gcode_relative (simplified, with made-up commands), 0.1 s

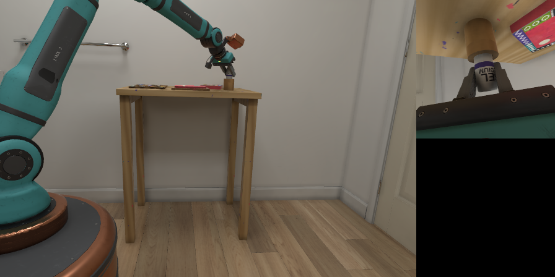R 940 -418 883, 65 -31 -70, 43 90 0, 32. Camera -444 -681 869, 94 25 -23, 26 -96 3

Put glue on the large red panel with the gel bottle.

G91 G1 X0.0 Y0.3 Z0.3 A-0.1 B0.0 C0.0 S28.8
